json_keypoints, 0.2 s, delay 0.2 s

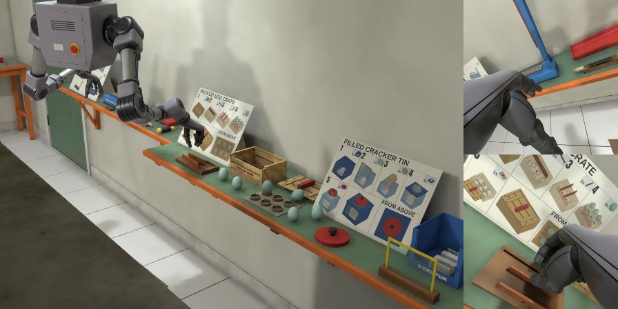R 246 -390 100, 0 0 -100, 91 -41 0, 19, tips 15 30 125, 22 64 126, 5 63 125, -11 40 66, -27 38 59. L 487 386 181, 0 0 -100, -100 0 0, 96, tips 15 12 123, 26 -105 124, 5 -106 125, -16 -106 122, -40 -102 103. Base. Camera -1719 -1582 956, 83 42 -37, 45 -89 0
{"right": {"points": [246.7, -389.4, 220.1, 228.6, -381.7, 100.2, 263.8, -397.7, 100.1], "thumb": [15.4, 29.9, 124.6], "index": [21.9, 63.8, 125.7], "middle": [5.0, 63.2, 125.5], "ring": [-11.3, 39.9, 65.6], "little": [-27.1, 37.7, 59.1]}, "left": {"points": [486.8, 385.6, 300.6, 428.8, 385.6, 180.6, 544.8, 385.6, 180.6], "thumb": [15.0, 12.0, 123.1], "index": [25.9, -105.4, 124.4], "middle": [5.0, -106.2, 125.3], "ring": [-16.1, -106.3, 121.7], "little": [-39.7, -102.0, 103.2]}, "base": [0.0, 0.0, 0.000]}

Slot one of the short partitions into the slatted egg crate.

{"right": {"points": [245.5, -388.6, 166.8, 227.7, -381.0, 46.9, 262.6, -396.8, 46.8], "thumb": [15.4, 29.8, 124.6], "index": [21.8, 63.9, 125.7], "middle": [5.0, 63.2, 125.4], "ring": [-11.4, 39.9, 65.7], "little": [-27.2, 37.2, 59.0]}, "left": {"points": [486.8, 386.0, 300.7, 428.8, 386.0, 180.7, 544.8, 386.0, 180.7]}, "base": [0.1, 0.0, 0.000]}
